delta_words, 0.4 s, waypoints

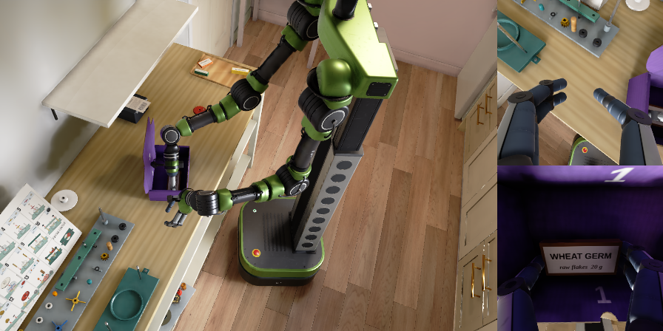R -183 1544 1031, 0 100 1, -11 -1 99, 106, tips 0 -61 147, 12 63 147, -12 62 148. L -169 1432 793, -58 81 -12, -20 0 98, 39, tips 0 29 145, 12 -28 146, -12 -28 146. Base. Camera 2434, 7 80 59, 100 -9 0

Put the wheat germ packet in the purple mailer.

R down 9 tipaway 0 close 15t500507501i500490502m500495501 L right 0 close 1t500499500i500500500m500500500 B500500500
